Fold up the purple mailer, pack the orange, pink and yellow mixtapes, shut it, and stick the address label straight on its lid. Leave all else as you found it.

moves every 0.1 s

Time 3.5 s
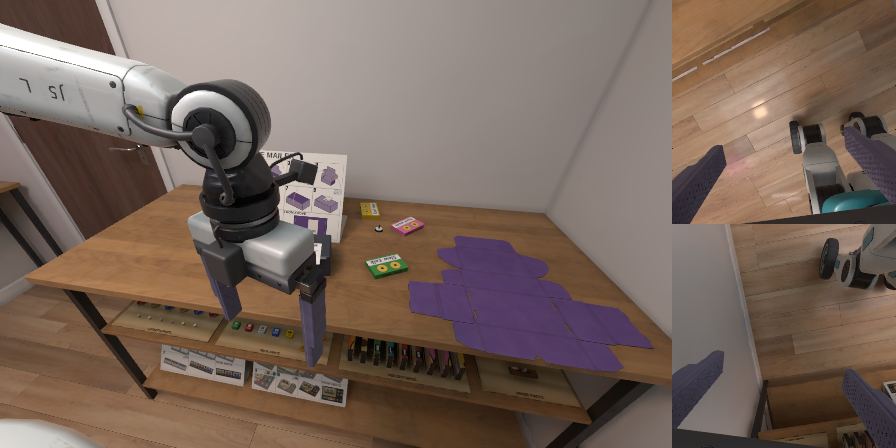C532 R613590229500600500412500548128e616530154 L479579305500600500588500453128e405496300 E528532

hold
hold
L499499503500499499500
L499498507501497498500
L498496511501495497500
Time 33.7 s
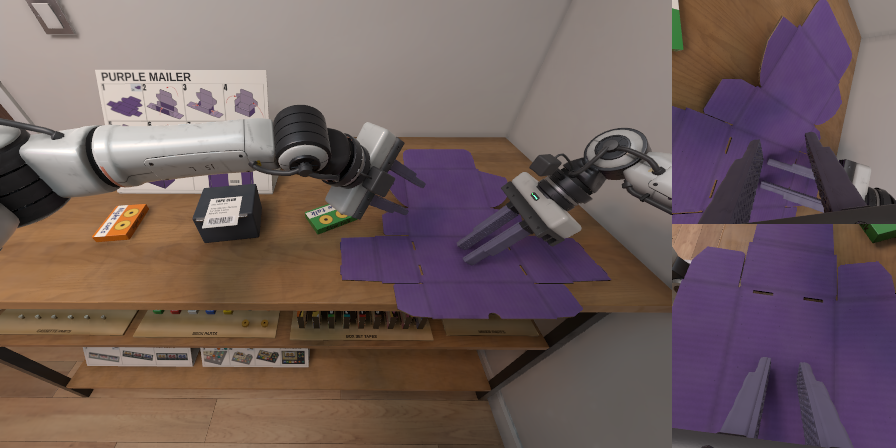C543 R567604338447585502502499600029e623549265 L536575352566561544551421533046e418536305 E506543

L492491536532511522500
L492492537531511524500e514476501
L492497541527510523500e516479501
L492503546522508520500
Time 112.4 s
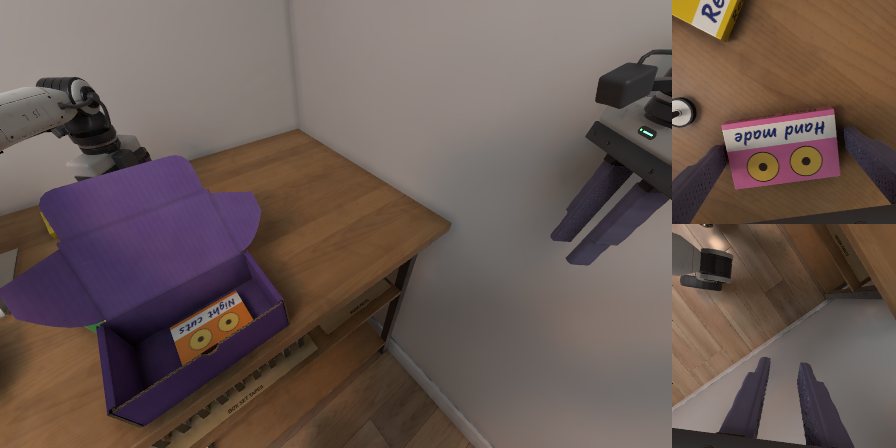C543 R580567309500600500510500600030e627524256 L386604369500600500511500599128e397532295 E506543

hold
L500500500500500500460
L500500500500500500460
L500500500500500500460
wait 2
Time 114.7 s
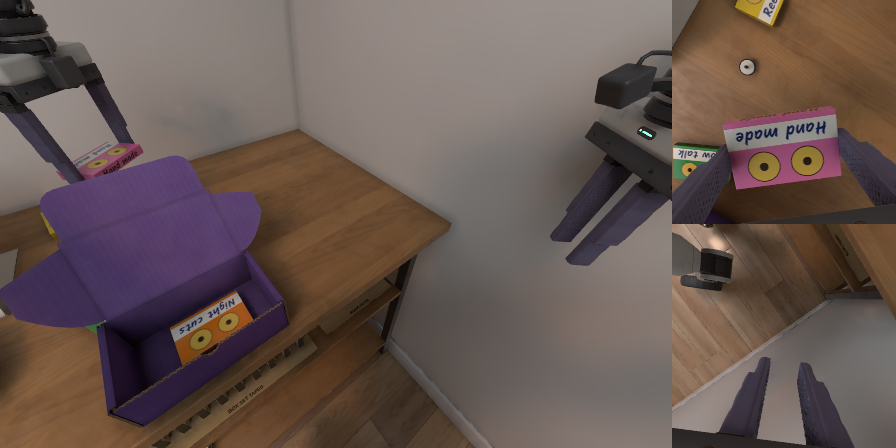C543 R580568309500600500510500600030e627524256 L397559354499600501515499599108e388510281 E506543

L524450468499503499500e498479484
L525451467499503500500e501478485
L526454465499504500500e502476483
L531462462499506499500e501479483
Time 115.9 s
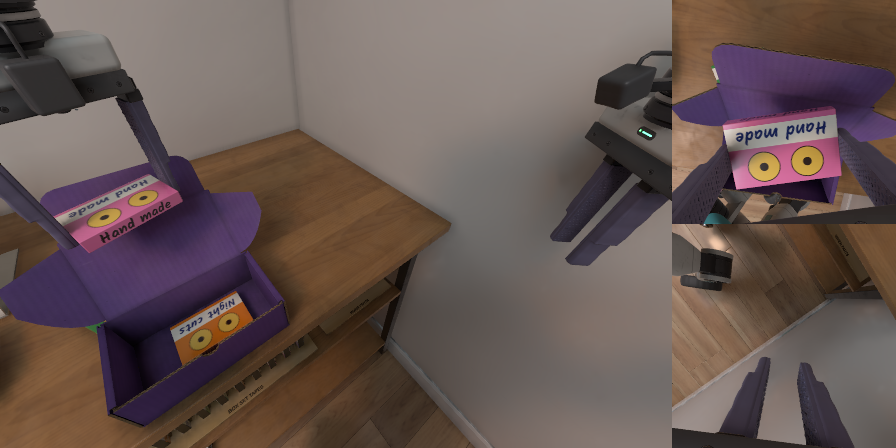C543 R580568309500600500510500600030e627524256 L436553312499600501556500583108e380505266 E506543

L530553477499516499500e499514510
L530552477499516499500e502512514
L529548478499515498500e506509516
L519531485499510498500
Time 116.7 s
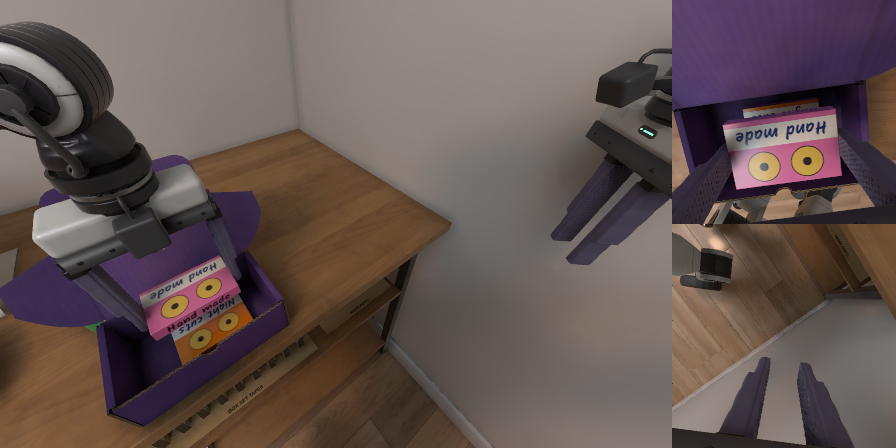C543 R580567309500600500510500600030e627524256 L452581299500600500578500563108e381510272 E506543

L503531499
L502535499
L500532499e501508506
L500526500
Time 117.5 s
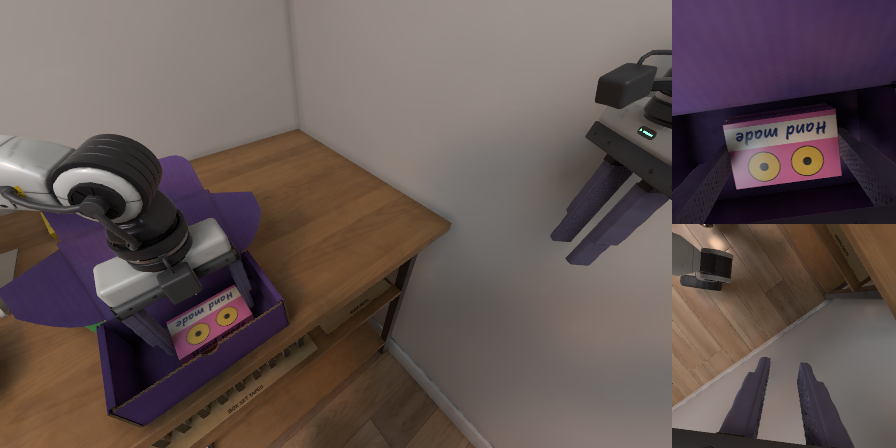C543 R580568309500600500510500600030e627524256 L452600299500600500578500563112e382516277 E506543

hold
hold
hold
hold
L500476500
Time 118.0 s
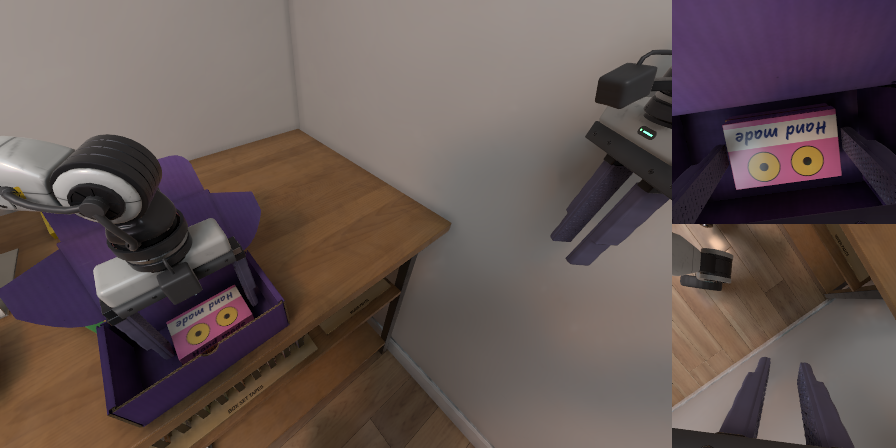C543 R580568309500600500510500600030e627524256 L452599299500600500578500563122e382516277 E506543

L499453501500499500476
L493445504501491501500e497482485
L485448507501483502500e496483483
L479452510502476502500
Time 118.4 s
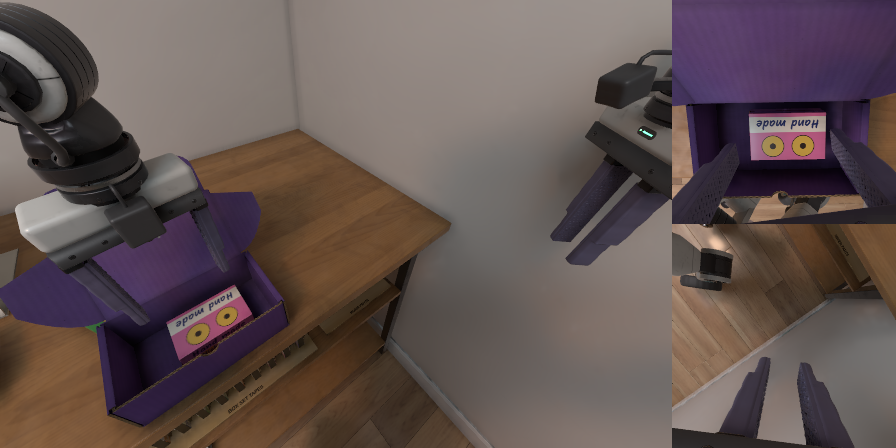C543 R580568309500600500510500600030e627524256 L448576301499600502566499575098e380509271 E506543

L475456512503471502500
L474459513503469502500
L474460513503469502500
L474459514504469502500e501488489
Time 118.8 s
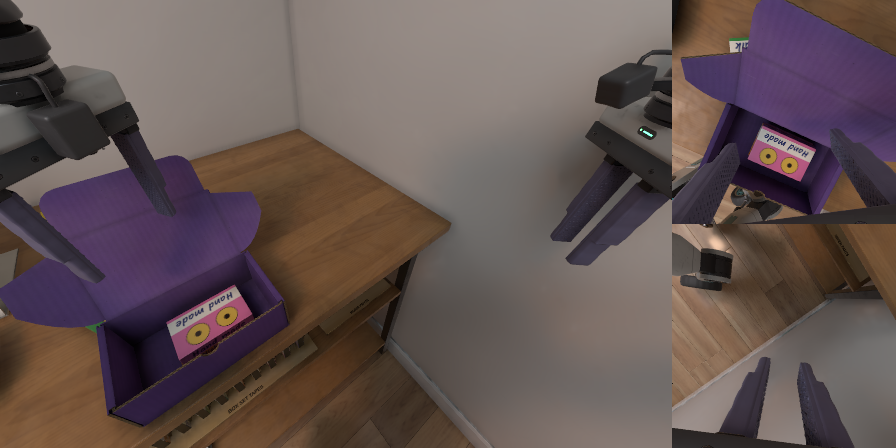C543 R580568309500600500510500600030e627524256 L437557307495600505525496597098e378506264 E506543

L474459514505470502500e502486489
L474460513505470502500e503487492
L473461514505470501500e503488493
L473465515506470501500
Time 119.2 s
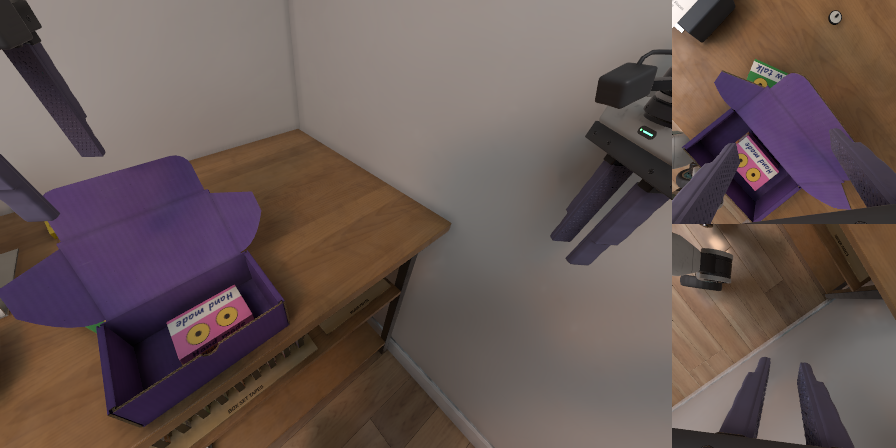C543 R580568309500600500510500600030e627524256 L425540313491599509479489597098e379501260 E506543

L473470515507470500500
L471476517507470500500
L470483518507470500500
L469491520507470500500e501497497
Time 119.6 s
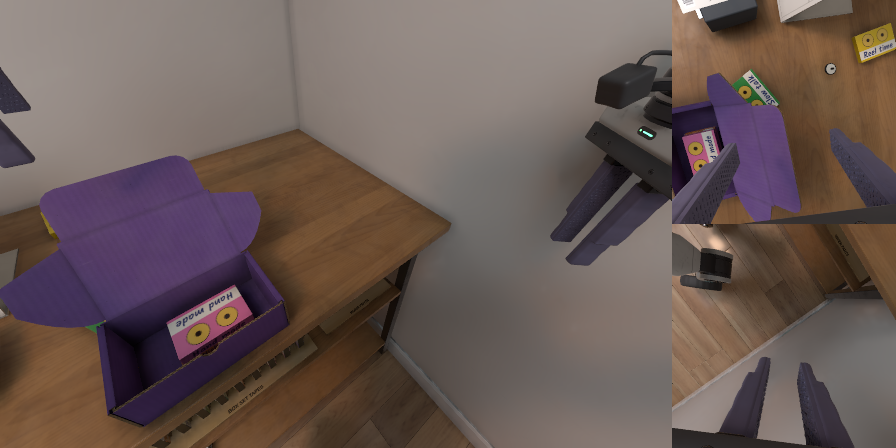C543 R580568309500600500510500600030e627524256 L412530320486598514438481576098e380499259 E506543

L467499522507470499500e499500497
L466508524508471499500
L464519526508471499500
L463529528508471498500
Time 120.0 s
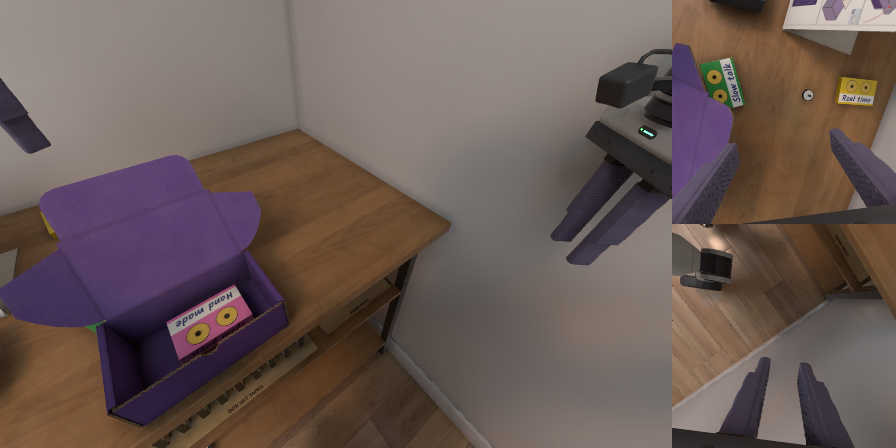C543 R580567309500600500510500600030e627524256 L397536331482597517411476538098e378501259 E506543

L462536529509472498500
L462539529509473498500e490524504
L462540529509473498500
L463541529510473497500
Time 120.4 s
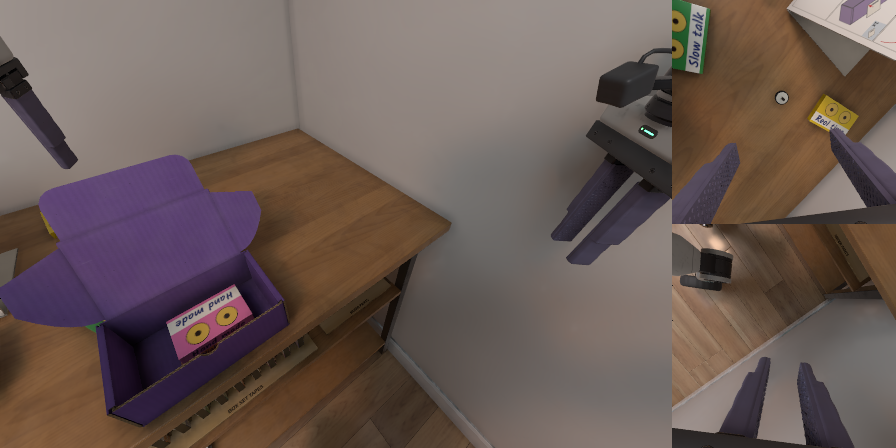C543 R580567309500600500510500600030e627524256 L380552343477595520403478495098e375510261 E506543

L463541529510473497500
L463540529510473497500e497519509
L463540530511474496500e498522512
L463541530511474496500e501519512
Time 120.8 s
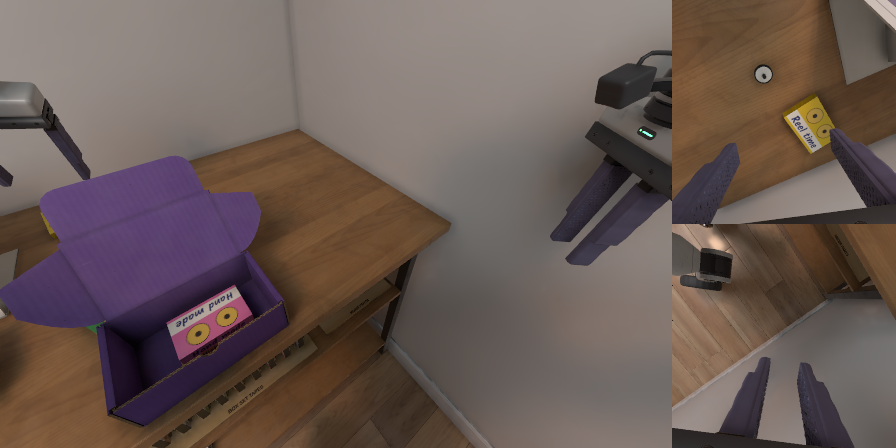C543 R580568309500600500510500600030e627524256 L364570356474594523413487453098e374518265 E506543

L463540529511474496500
L467536527511477497500
L473530523510481497500
L485517514506489498500
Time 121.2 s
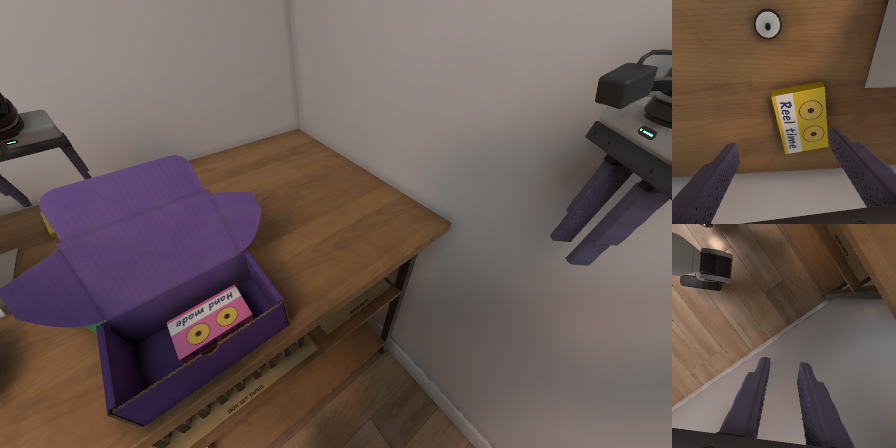C543 R580567309500600500510500600030e627524256 L350585366470592526432499426098e377523273 E506543

hold
L501500502
hold
hold
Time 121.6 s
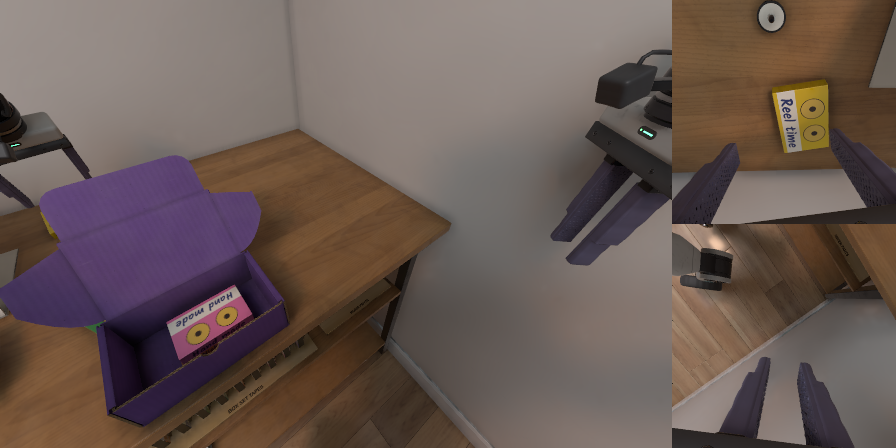C543 R580567309500600500510500600030e627524256 L350585367470591527433500426098e377524274 E506543

L490514497
L480527494500499500500
L478533494
L483530497
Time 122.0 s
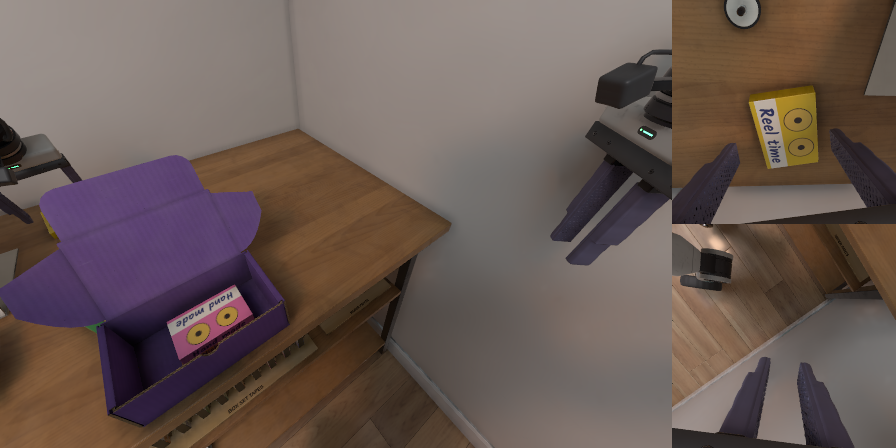C543 R580567309500600500510500600030e627524256 L342596365470592527434500425098e376527273 E506543

L489526499
L494521501
L498511501
L500503501
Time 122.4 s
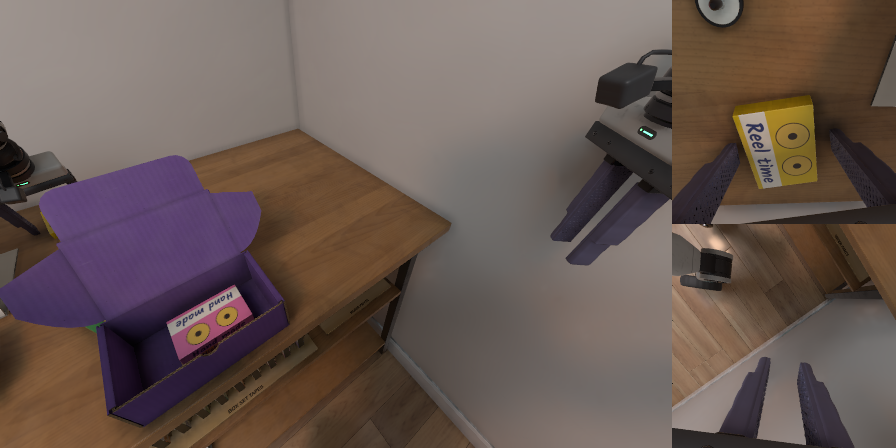C543 R580567309500600500510500600030e627524256 L340603365470591527434500425098e376531274 E506543

L500500500
L500500500500499500460
L500500500500499500460
L500500500500500500460
hold
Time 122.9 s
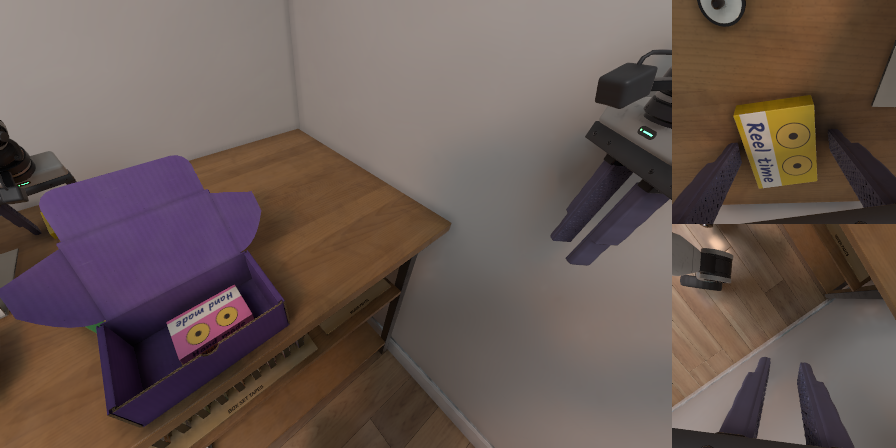C543 R580567309500600500510500600030e627524256 L340603365469591527434500425083e376531274 E506543

L500500499500500500460
L500500499500500500490
L500500500500500500490
L500500500500500500490
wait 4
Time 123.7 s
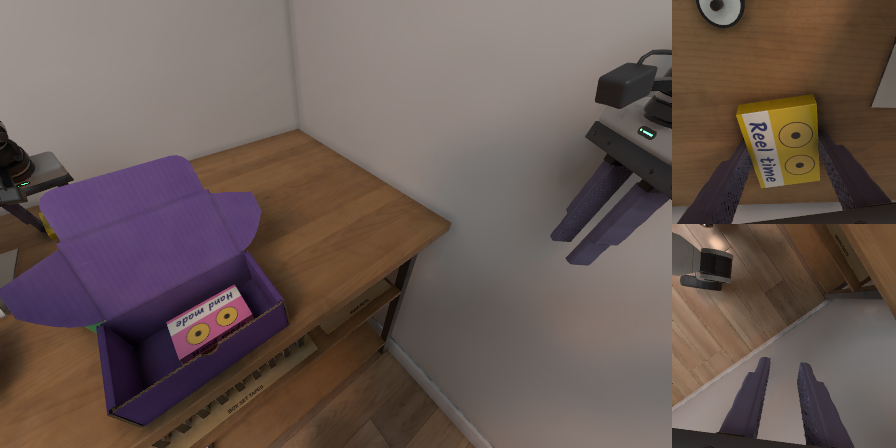C543 R580567309500600500510500600030e627524256 L340603365470591527434500425069e376531274 E506543

L506479503
L515458505500501500500
L528451506499504500500e504479501
L538457505496508500500
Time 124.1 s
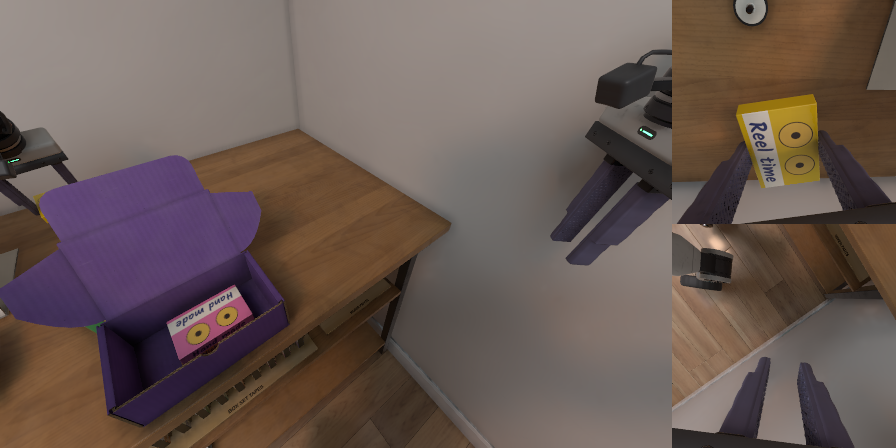C543 R580567309500600500510500600030e627524256 L346589367470592527432500427069e377526274 E506543

L548469503493515499500
L557480502492522499500
L560485500491525499500
L562487500491526498500
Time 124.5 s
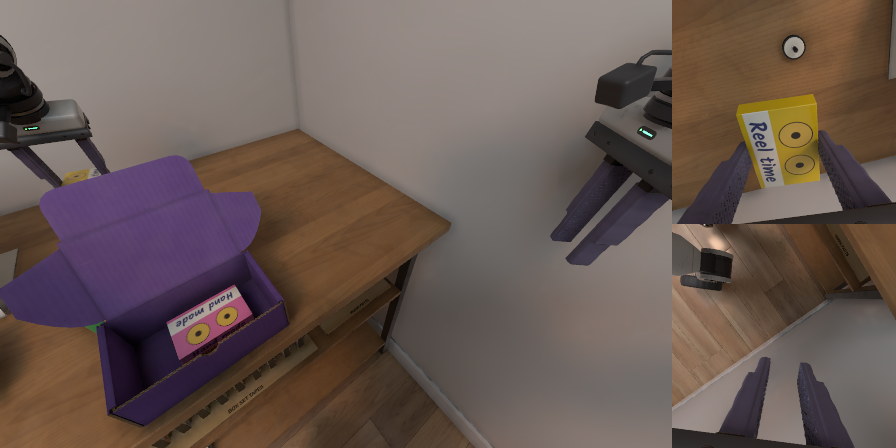C543 R580567309500600500510500600030e627524256 L370579367478595524414493450069e380520276 E506543

L562487500492526497500
L561487500493526497500e513489510
L561487500494526497500e515488511
L562487500495527497500
